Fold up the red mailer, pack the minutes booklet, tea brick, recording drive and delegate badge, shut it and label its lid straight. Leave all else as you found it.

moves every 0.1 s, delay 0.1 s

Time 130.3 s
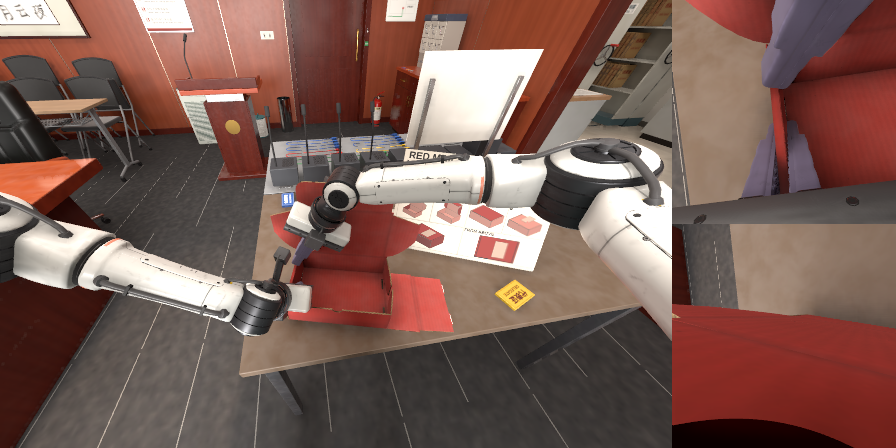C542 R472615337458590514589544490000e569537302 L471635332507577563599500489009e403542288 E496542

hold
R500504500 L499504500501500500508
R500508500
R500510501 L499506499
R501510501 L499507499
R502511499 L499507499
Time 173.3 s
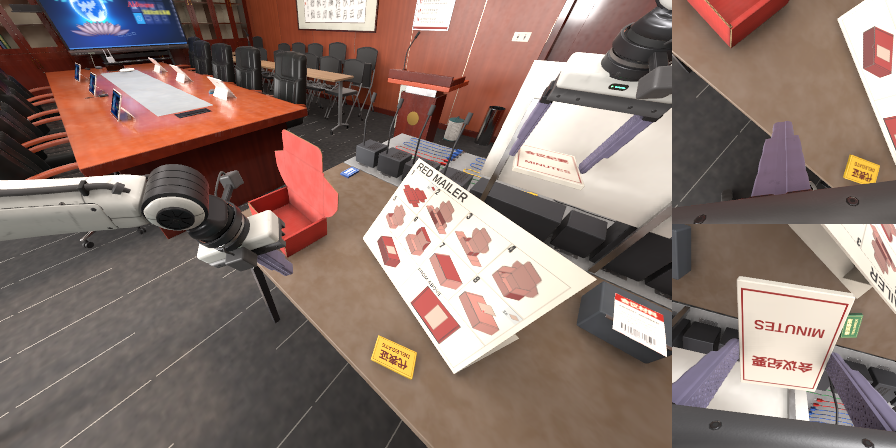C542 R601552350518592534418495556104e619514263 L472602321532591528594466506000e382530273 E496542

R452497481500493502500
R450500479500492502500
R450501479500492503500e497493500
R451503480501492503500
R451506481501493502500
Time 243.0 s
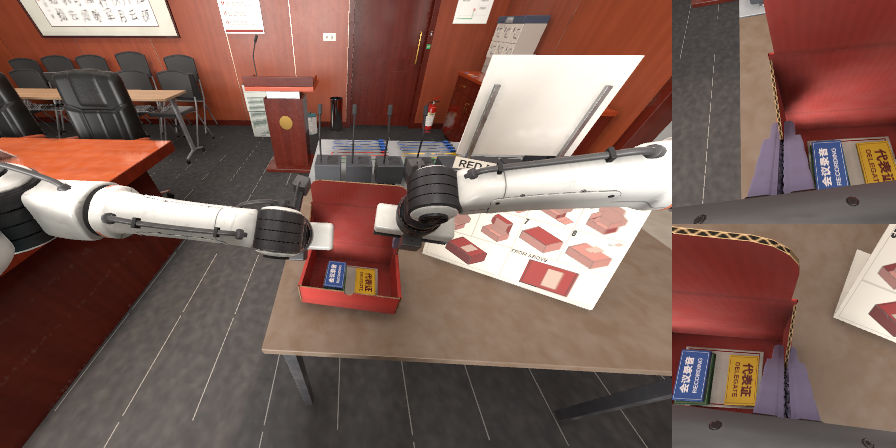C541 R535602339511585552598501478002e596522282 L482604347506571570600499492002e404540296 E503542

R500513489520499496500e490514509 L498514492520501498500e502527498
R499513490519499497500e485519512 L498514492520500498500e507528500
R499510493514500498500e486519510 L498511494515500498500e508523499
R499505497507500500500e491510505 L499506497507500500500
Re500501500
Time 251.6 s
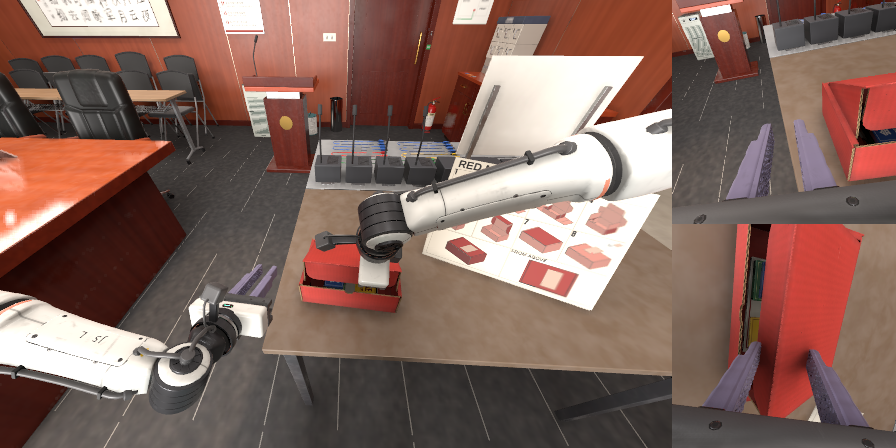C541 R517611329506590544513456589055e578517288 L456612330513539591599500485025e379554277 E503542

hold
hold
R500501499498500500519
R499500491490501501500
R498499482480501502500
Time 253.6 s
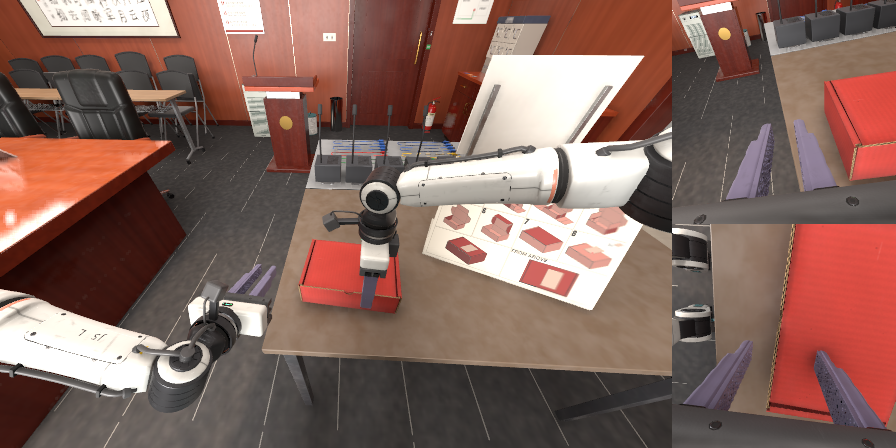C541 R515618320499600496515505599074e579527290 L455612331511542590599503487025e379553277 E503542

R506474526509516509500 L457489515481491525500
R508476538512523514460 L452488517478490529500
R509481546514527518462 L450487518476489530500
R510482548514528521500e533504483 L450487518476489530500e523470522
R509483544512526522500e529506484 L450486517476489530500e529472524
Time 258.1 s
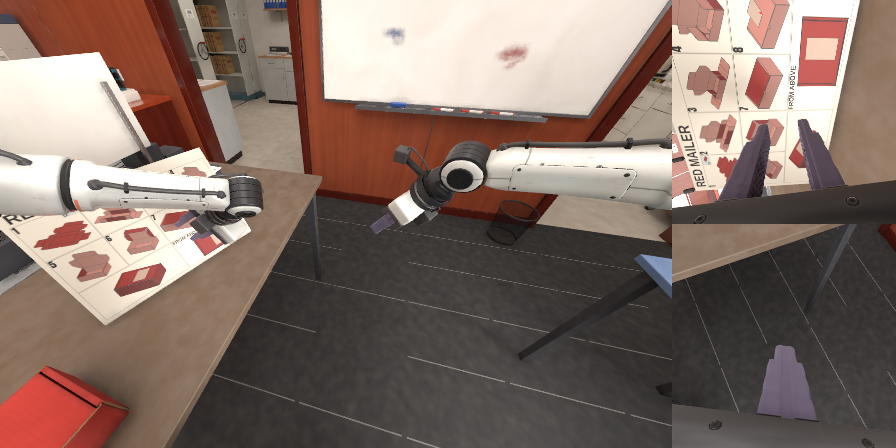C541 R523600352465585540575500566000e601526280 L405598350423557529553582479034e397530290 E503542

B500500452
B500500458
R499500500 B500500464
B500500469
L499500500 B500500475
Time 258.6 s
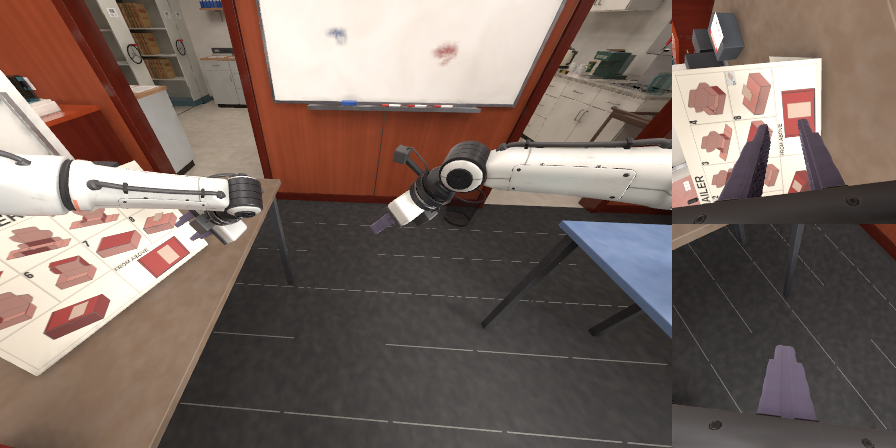C541 R523600352465585540575500566000e602526279 L404598350423557529553582479034e397530291 E503542

B500500482
R499500501 L499500499 B500500489
L499500499 B500500495
R499500500 B504500499
R500500500500499500500 B511500500
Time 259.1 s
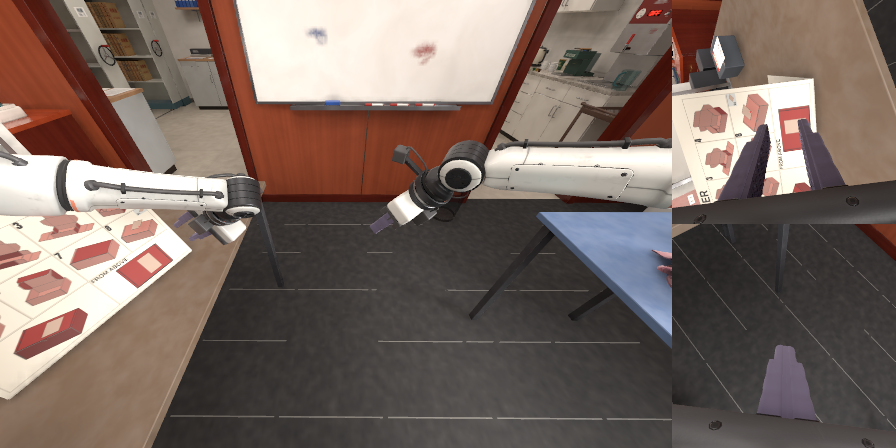C541 R523600352465585540575500566000e602526278 L404598350423557529553582479034e398530292 E503542

B520500500
B530500500
B538500500
B545500500
B552500499
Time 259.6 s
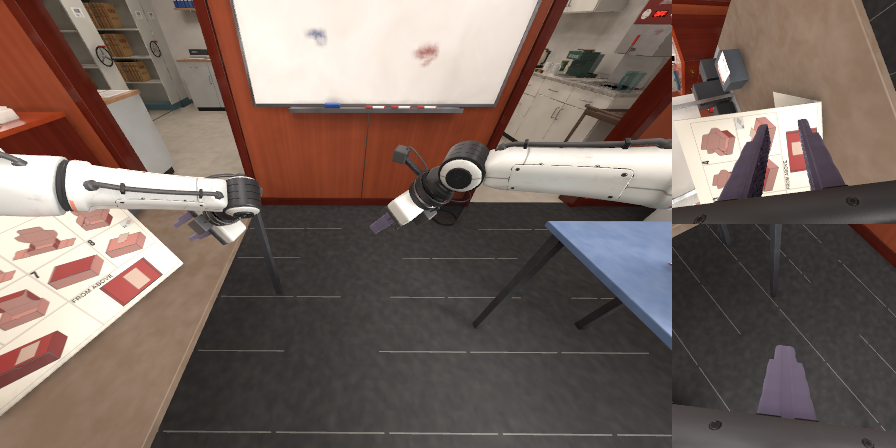C541 R523600352464585540574500567000e602526275 L404598350424557530553582479034e398530290 E503542

B558500499
B562500500
B564500500
B566500500
B567500500
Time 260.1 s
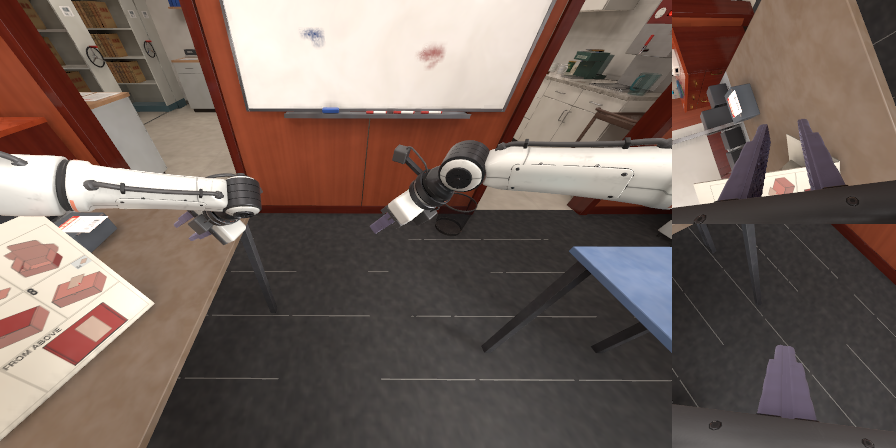C541 R523600352464585540574500567000e602526274 L404598350424557529554582479034e398530289 E503542

B567500500
B565500499
B562500499
B557500500
B552500500
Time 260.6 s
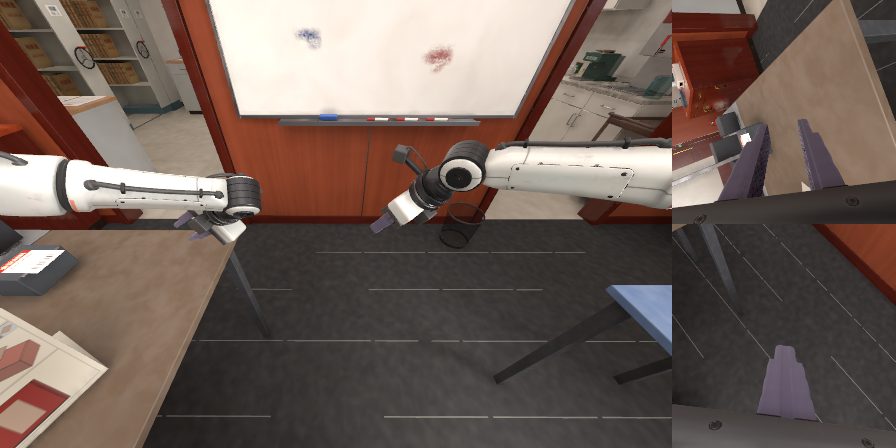C541 R523600352464585539574500567000e602526274 L404598350424557529553582479034e398530289 E503542

B546500500
B538500500
B530500500
B521500500
B512500500
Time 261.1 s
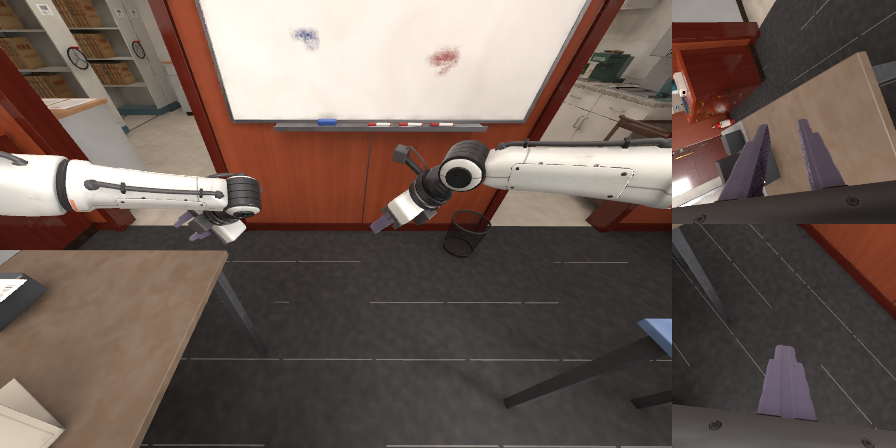C541 R523600352464585539574500567000e602526276 L404598350423557529553582479034e398530291 E503542

B504500502
B500500512
B500500529
R498500500 L498501500 B501500545
L498501500 B501500556
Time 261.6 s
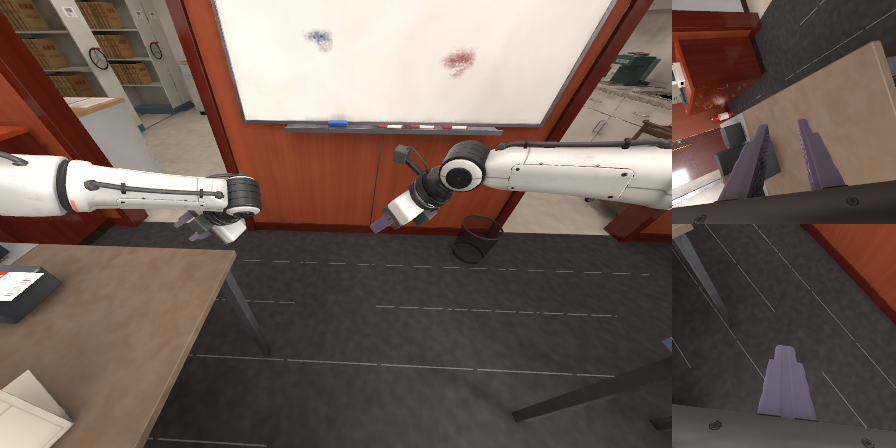C541 R522600352464585540574500567000e604526276 L404598350423557529553582479034e399530294 E503542

R498500500 L499500499 B500500562
B500500563
B500500557
B500500545
B500500530
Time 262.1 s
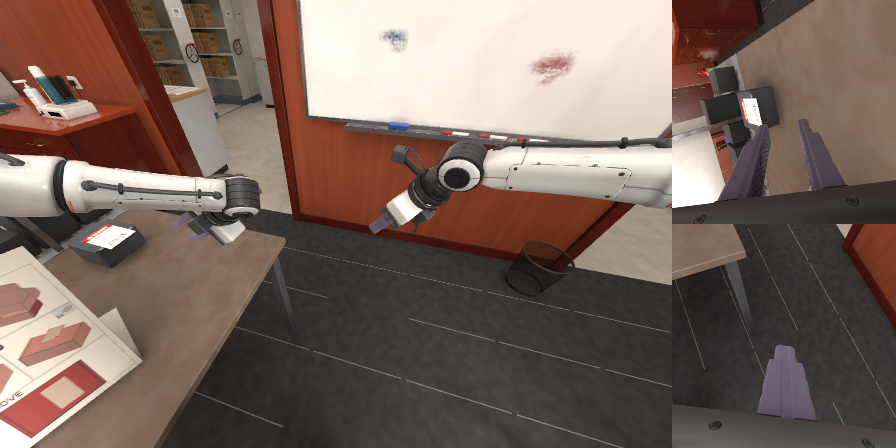C541 R522600352464585539574500567000e603526276 L404598350424557530554582479034e399530294 E503542

R502499500 B500500513
R503500500 L502500501
R502500500
hold
hold
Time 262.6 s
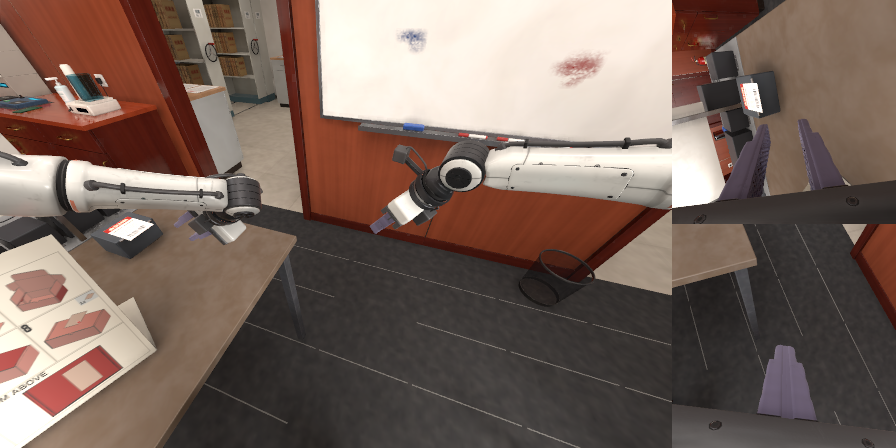C541 R523600352464585539574500567000e602526278 L404598350424557530553582479034e398530292 E503542

L492501503
L482502507
L469503512
L458504517
L452504519500499500500e484502489
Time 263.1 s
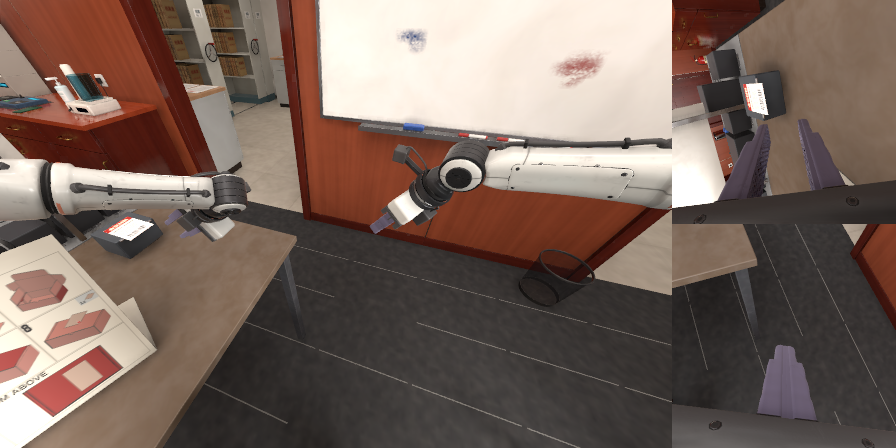C541 R523600352464585539574500567000e602526278 L394599354423557529554582479034e394530290 E503542

L450505519e486502490
L450504520e488502491
L450505520
L451504520501500500500
L455504518
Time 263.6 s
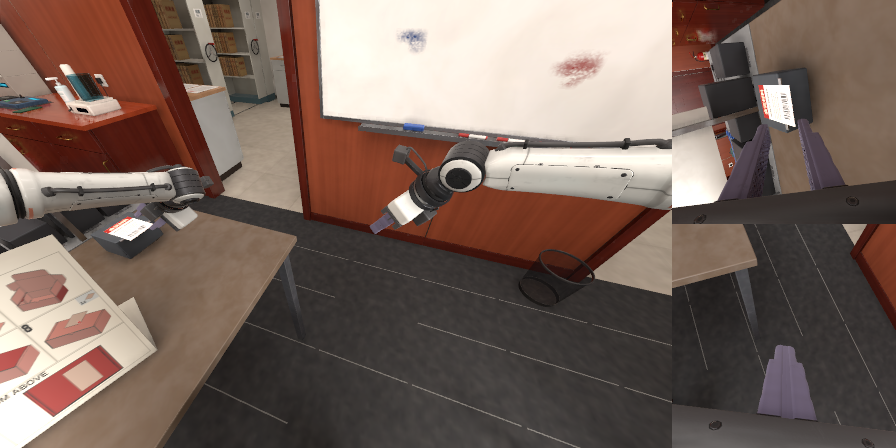C541 R523600352464585539574500567000e602526278 L366602365423557528554582480034e387532286 E503542

L466503513
L478501509501500500500
L490500505
L498500502
hold
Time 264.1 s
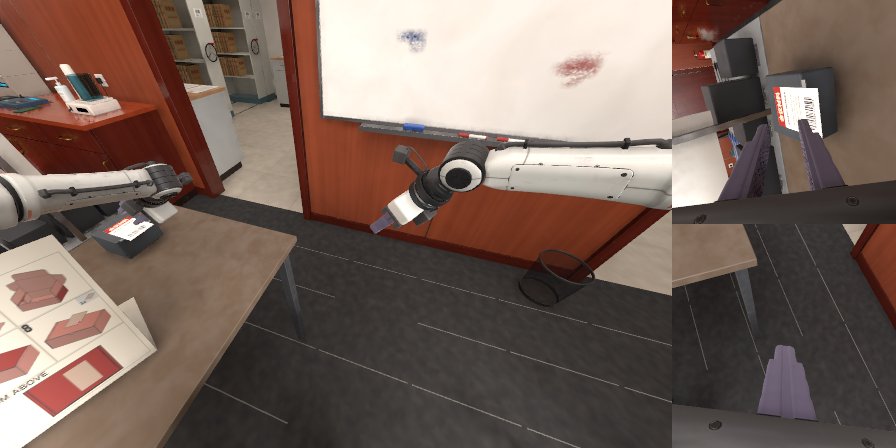C541 R523600352464585539574500567000e602526278 L353603371423557528554582481034e386536285 E503542

hold
L496516501
L492531503
L493535503
L496529502500500500500
L493517503
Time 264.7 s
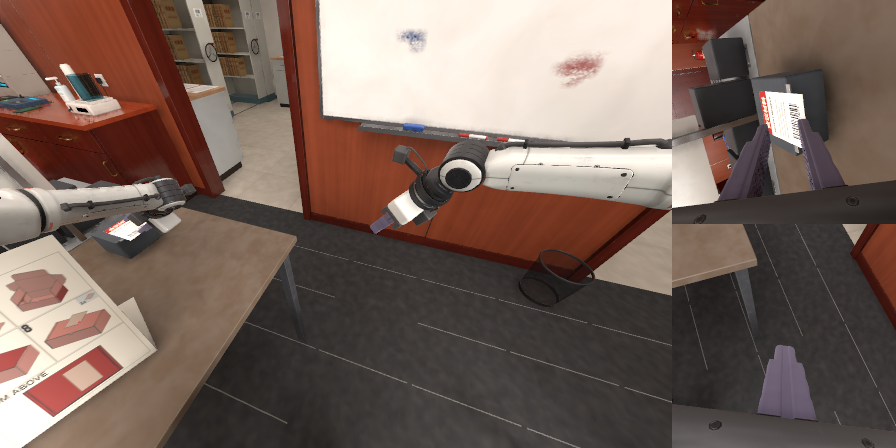C541 R523600352464585539574500567000e603526278 L350614372423557528554582481034e389542287 E503542

L489505504
L492498503
L496495501
L498496501
hold
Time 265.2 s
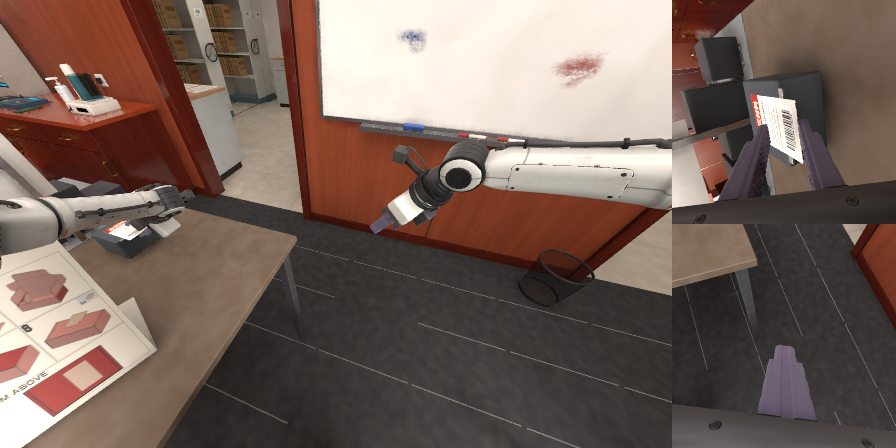C541 R523600352464585539574500567000e602526278 L346617373423557528554582481034e390545288 E503542

L500500500
hold
L500499500500500500466
hold
hold
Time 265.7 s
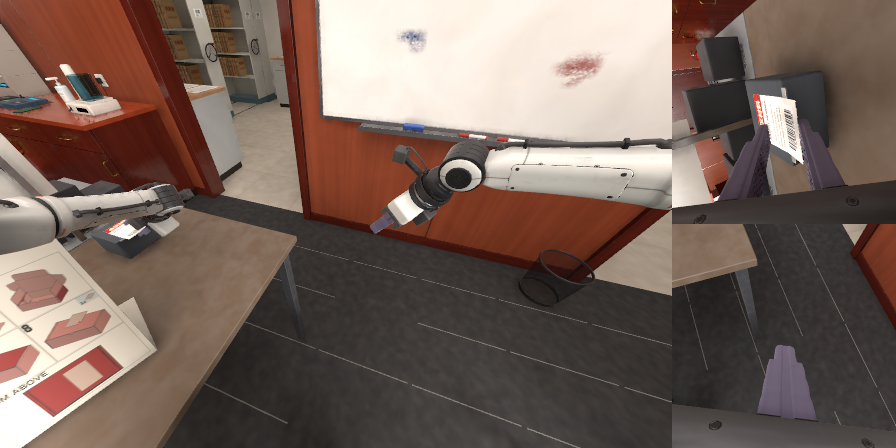C541 R523600352464585539574500567000e602526278 L346617373423557528554582481034e390545288 E503542

hold
hold
hold
hold
hold
L499496500
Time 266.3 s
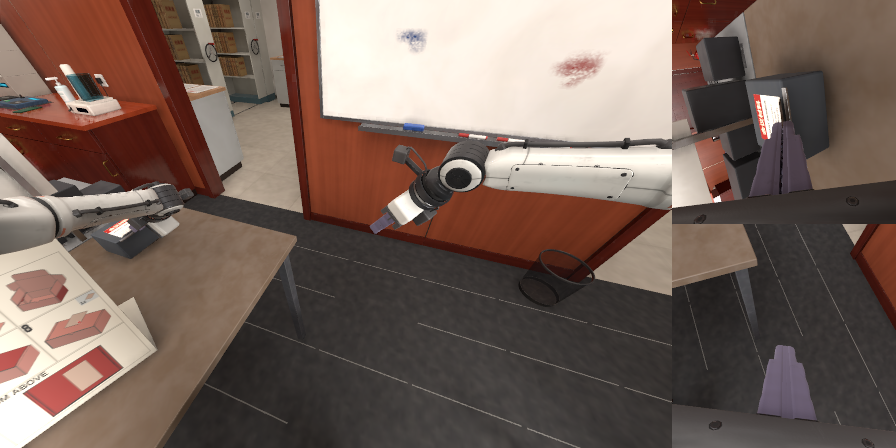C541 R523600352464585539574500567000e602526278 L346616373423557528554582481000e390545288 E503542

L498492501
L496487502
L494483502
L493480502
L493476502
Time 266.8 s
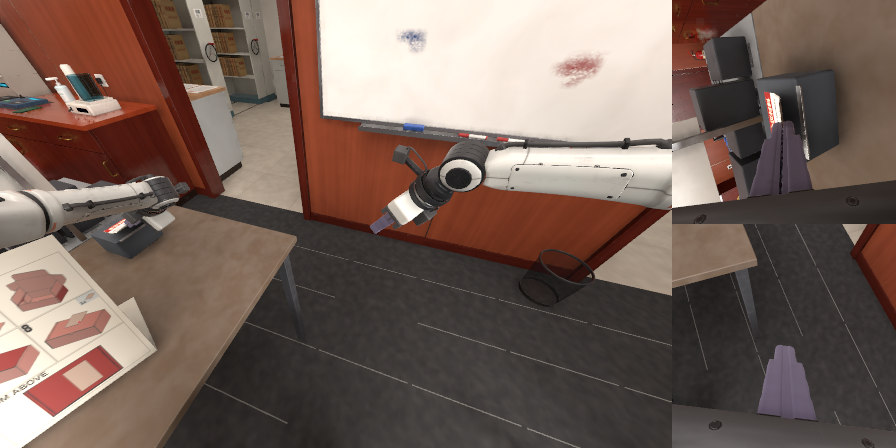C541 R523600352464585539574500567000e602526278 L345611374423557528554582481000e388542287 E503542

L494475502
L494475502
L495475501
L497476501
L499480501
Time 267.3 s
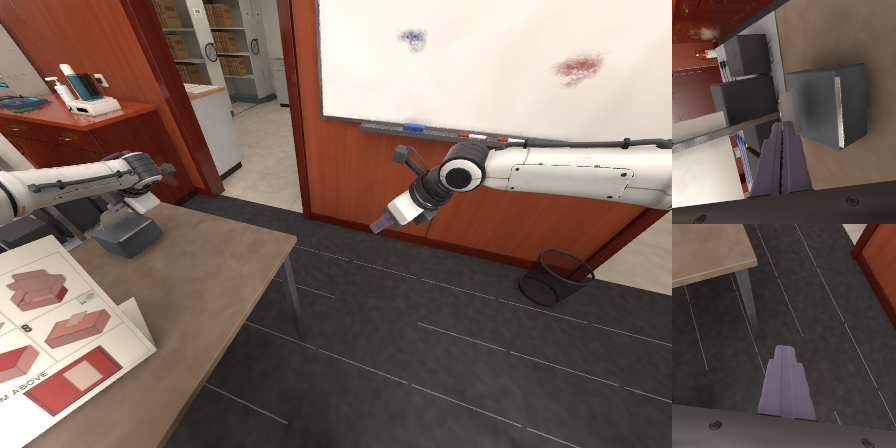C541 R523600352464585539574500567000e602526278 L341597375423557528554582481000e386537285 E503542

L499485500
L499492500
L500498500
hold
hold
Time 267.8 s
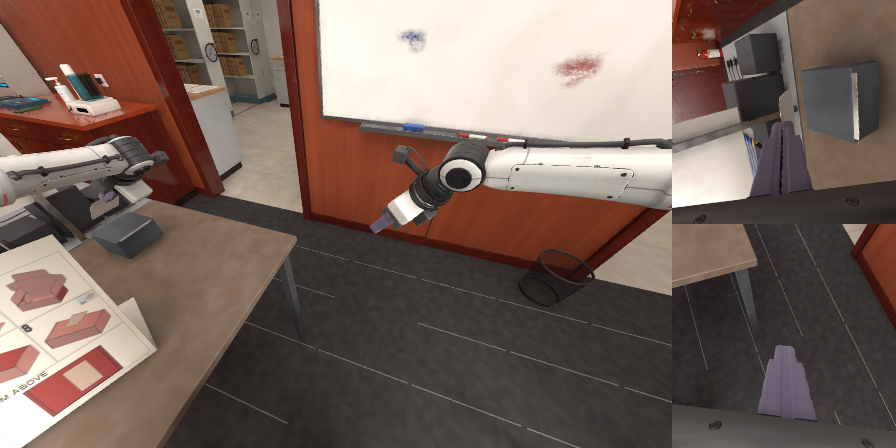C541 R523600352464585539574500567000e602526278 L341590375423557528554582481000e385534284 E503542

hold
L508500499499502499500
L520499497498505498500
L534497494496508496500e492489491
L546497492495511495500e491487489
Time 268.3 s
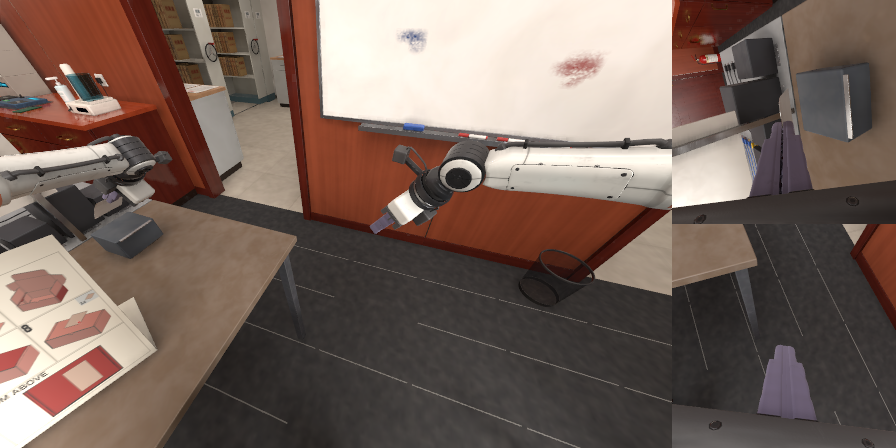C541 R523600352464585539574500567000e603526278 L345590374425559530554581478000e383533282 E503542

L551498491495513495500e491490489
L553498491495514494500e492492490
L554497490495514494500e494493492
L555497490496514495500e496494494
L555498491497515495500e498494496
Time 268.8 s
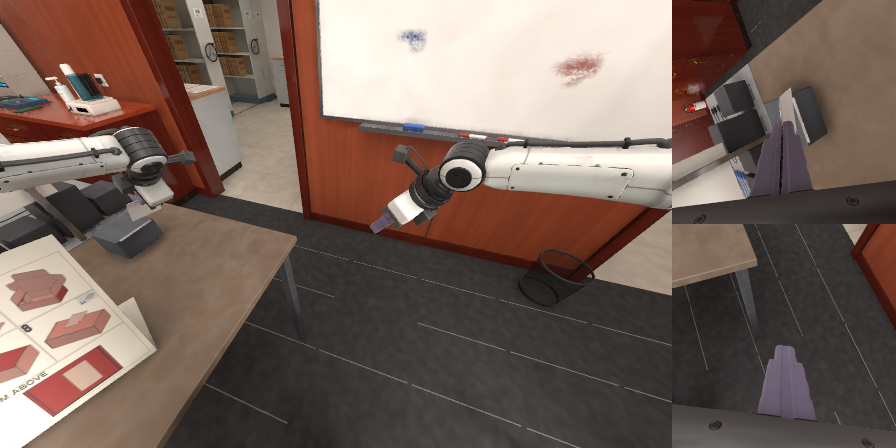C541 R523600352464585539574500567000e602526278 L373589369440569541554573457000e379528277 E503542

L555498491497515496500
L555498491498515496500
L555498491498515496500
L555497491499516497500
L555497491500516497500e505494504
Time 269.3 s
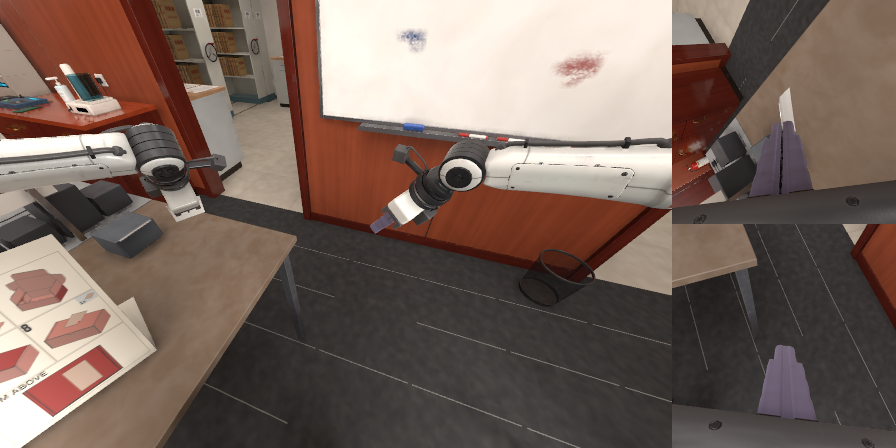C541 R523599352464585539574500567000e602526278 L404587363459574553544567440000e379525276 E503542

L555498491501516498500e507493506
L554498491501515498500e509495508
L554498491502515498500e511497510
L554497491503516499500e513496511
L554498491503516499500
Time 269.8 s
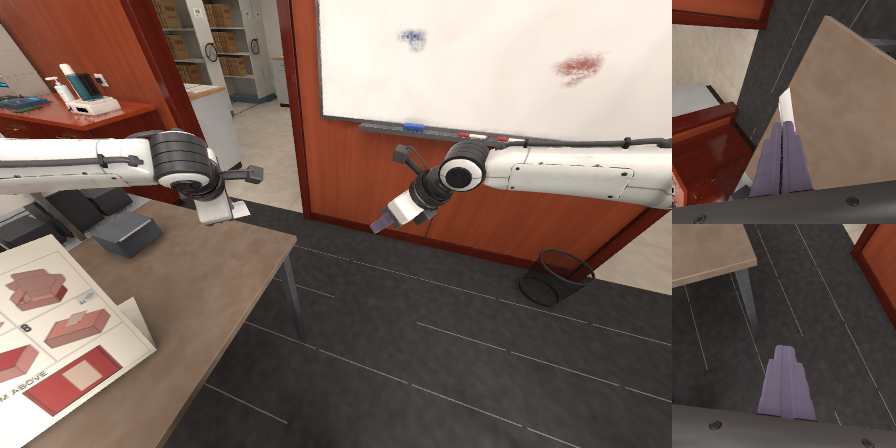C541 R523600352464585539574500567000e602526278 L434585358479574564526567431000e383523280 E503542

L555497491504515499500
L555497491505515500500
L554497491505515501500
L554498491506515500500e523497515
L554498491507515500500
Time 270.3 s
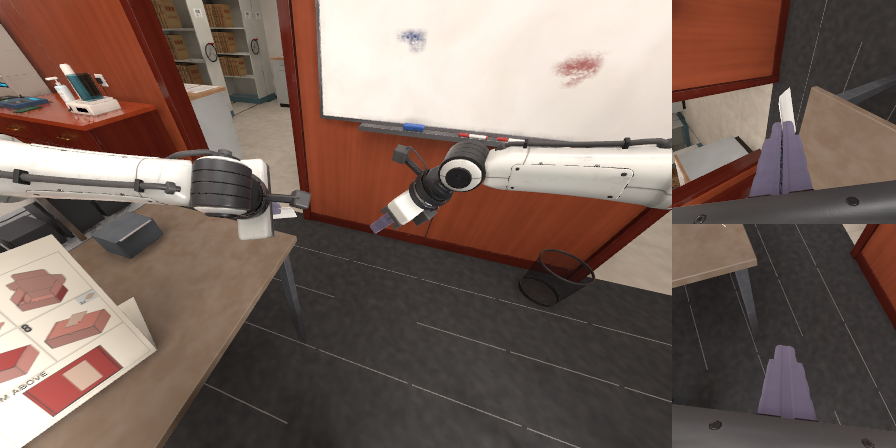C541 R523600352464585539574500567000e602526278 L465584352499568573505573432000e394522288 E503542

L553497491507514501500
L549497491507512501500
L538498494506509501500
L524499496504506500500e515499506
L511500498502503500500
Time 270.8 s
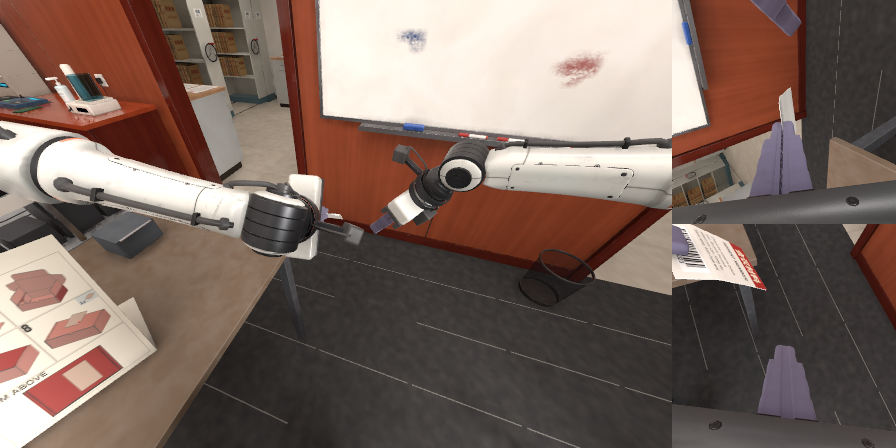C541 R523600352464585539574500567000e602526278 L492583347516559579489581442000e409522296 E503542

hold
L500500500500501500500
hold
hold
B500500499
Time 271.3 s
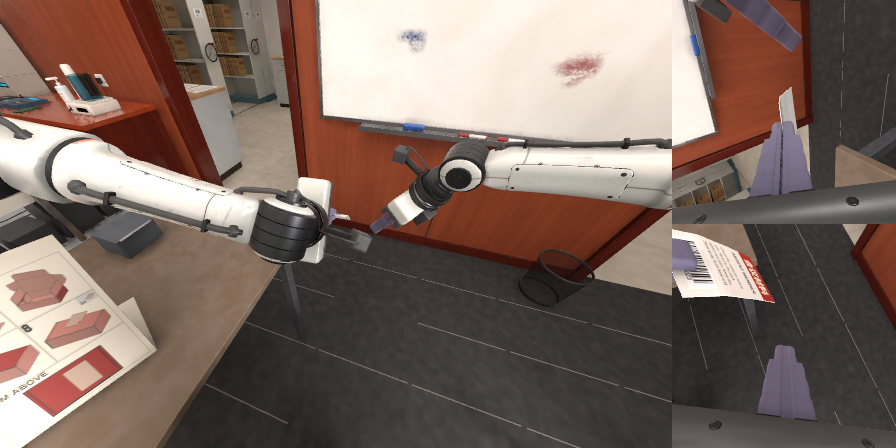C541 R523600352464585539574500567000e602526278 L495583347518557580487582444000e411522297 E503542

B500500489
B500500472
R502500500 L502500500 B500500456
B500500446
B500500444
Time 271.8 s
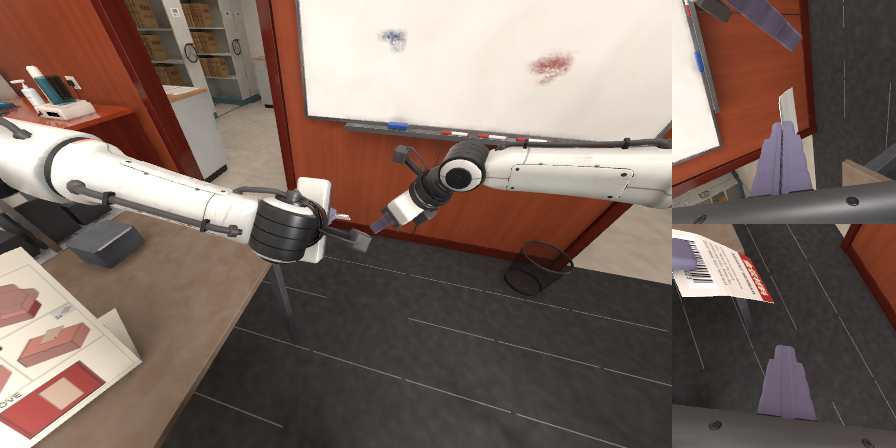C541 R523600352464585540574500567000e603526278 L495583347519557580487582444000e411522297 E503542

B500500451
B500500464
B500500482
R499500500 L499500500 B496500496
R498500500 L498500500 B488500501
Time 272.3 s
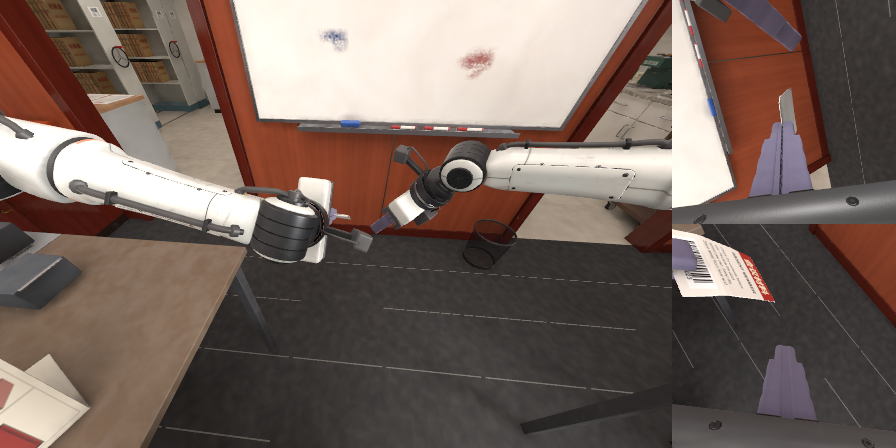C541 R523600352464585540574500567000e602526278 L495583347518557580487582444000e411522297 E503542

B478500501
L500498498 B467500500
B458500500
B450500500
B444500500
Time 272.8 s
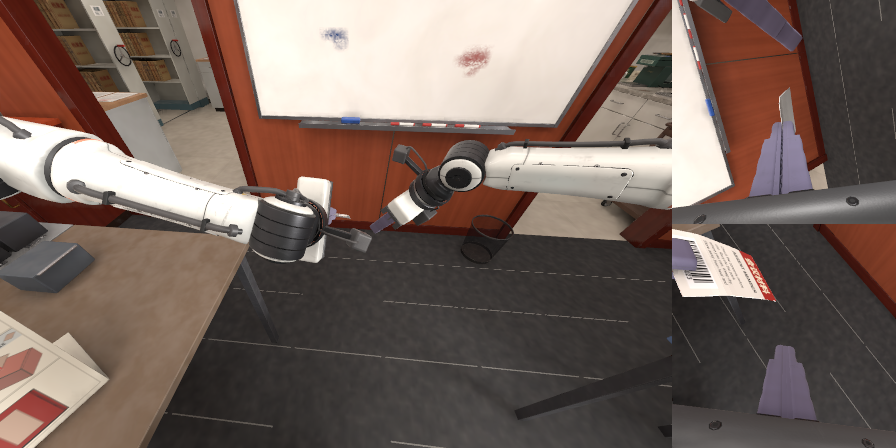C541 R523600352464585539574500567000e602526278 L495583347518557580487582444000e410522296 E503542

B439500500
B436500500
B435500500
B436500500
B439500500
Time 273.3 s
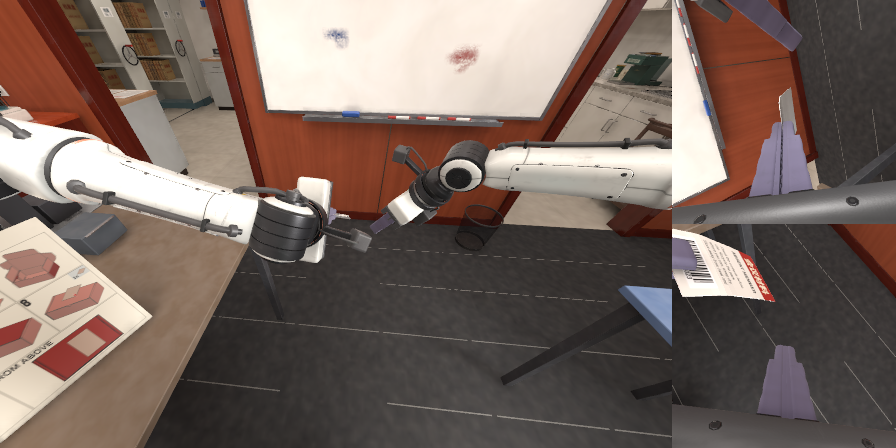C541 R523600352464585539574500567000e602526278 L495583347518557580487582444000e410522297 E503542

B443500500
B448500501
B455500501
B463500500
B473500500
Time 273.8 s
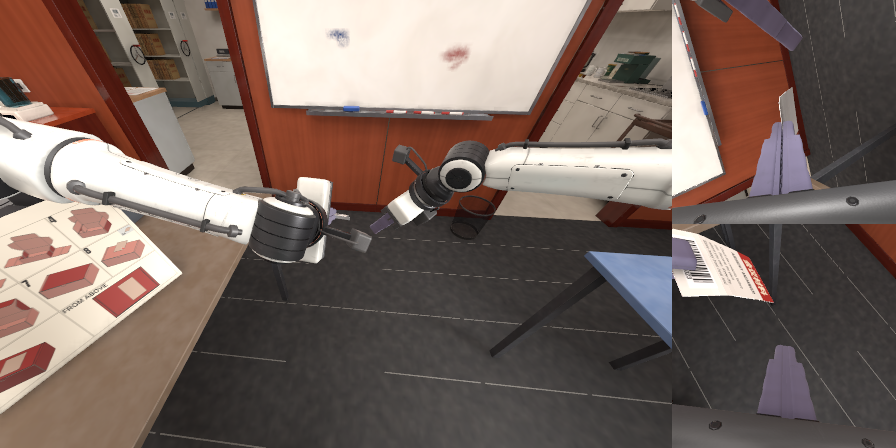C541 R523600352464585540574500567000e603526278 L495582347518557580487582445000e411522297 E503542

B484500500
B494500500
B499500503
B501500509
B500500516
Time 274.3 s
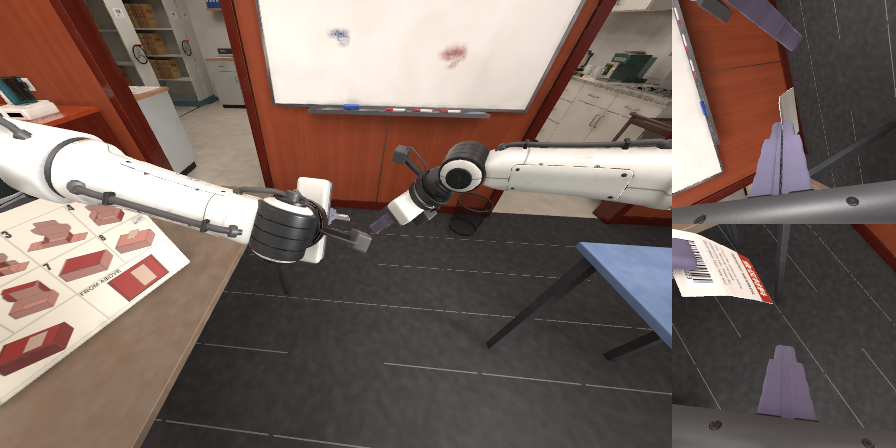C541 R523600352464585540574500567000e602526278 L495583347518557580487582444000e410522296 E503542

B500500522
R499500500 L499500500 B499500529
B499500535
B500500540
B500500546
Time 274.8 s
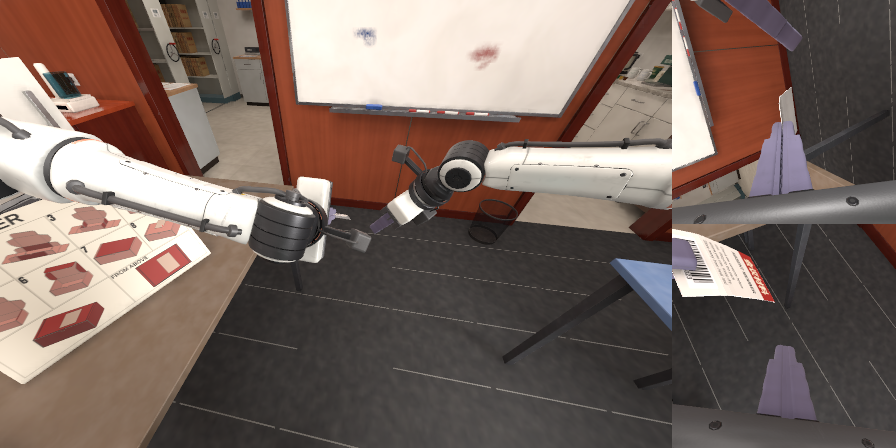C541 R522600352464585539574500567000e602526278 L494583347518557580487582444000e410522296 E503542

B500500551
R499500500 L499500500 B500500556
L499500500500499500500 B500500561
L499500500 B500500565
B500500569
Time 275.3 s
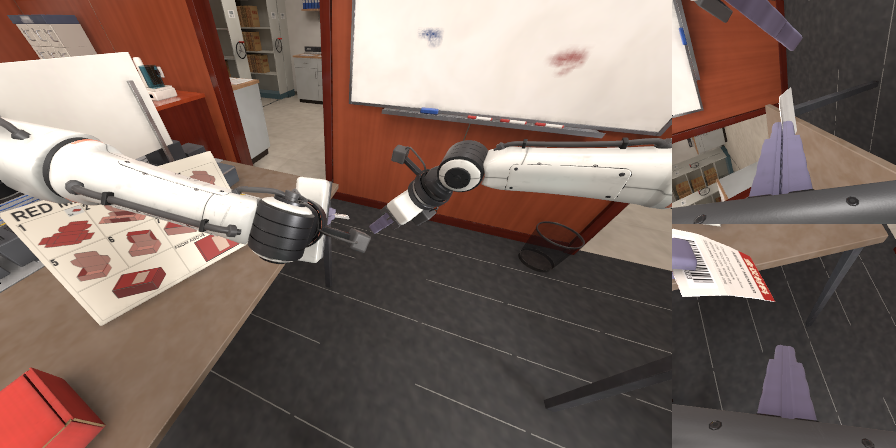C541 R522600352464585539574500567000e602526278 L494583347518557580487582444000e410522296 E503542

B500500572
B500500575
B500500578
B500500580
R499499500 B500500581
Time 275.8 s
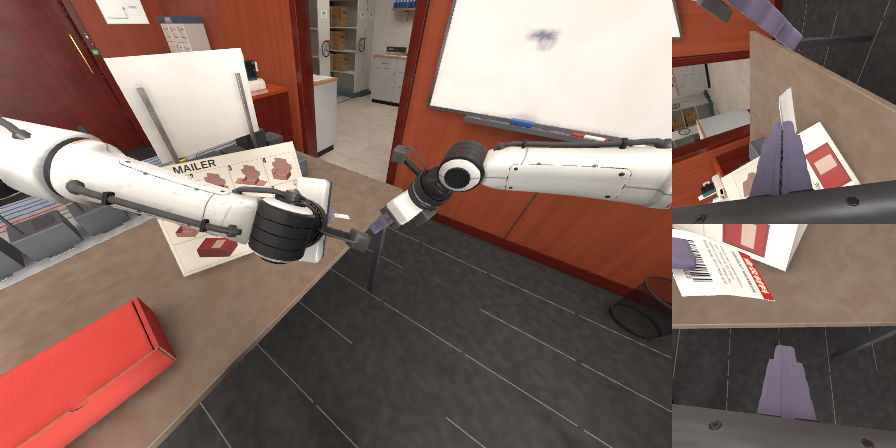C541 R522600352464585539574500567000e602526278 L494583347518557580487582444000e410522296 E503542

B500500581
B500500582
R500500500 B500500582
B500500582
B500500580
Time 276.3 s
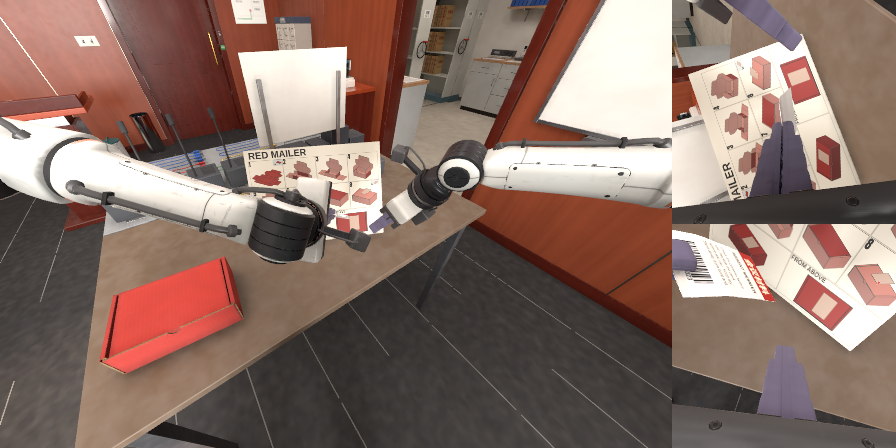C541 R522600352464585539574500567000e602526278 L494583347518557580487582444000e410522296 E503542

B500500579
B500500577
B500500574
B500500570
R501500500 B500500567
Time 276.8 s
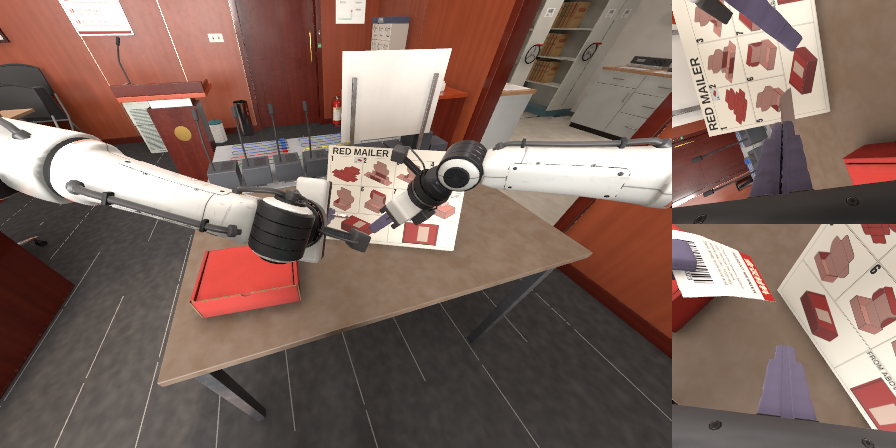C541 R522600352464585539574500567000e602526278 L494583347518557580487582444000e410522296 E503542

B500500563
B500500559
B500500554
B500500549
L501500500 B500500543
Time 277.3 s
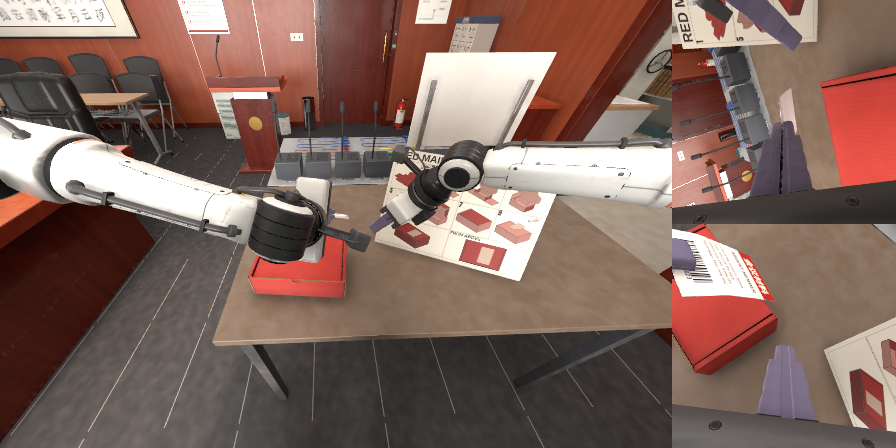C541 R522600352464585539574500567000e602526278 L494583347518557580487582444000e410522296 E503542

B500500537
R501500500 B500500532
B500500526
B500500519
R501500499 L501500500 B500500513
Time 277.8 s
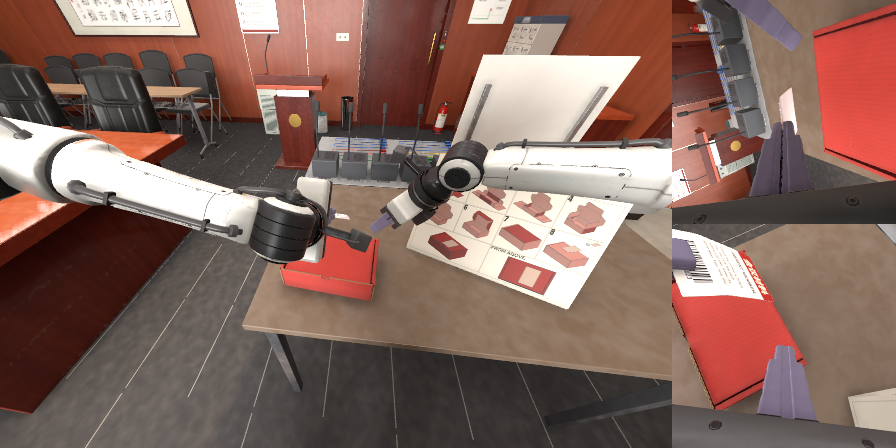C541 R522600352464585539574500567000e602526278 L494583347518557580487582444000e411522297 E503542

B500500507
hold
hold
hold
hold
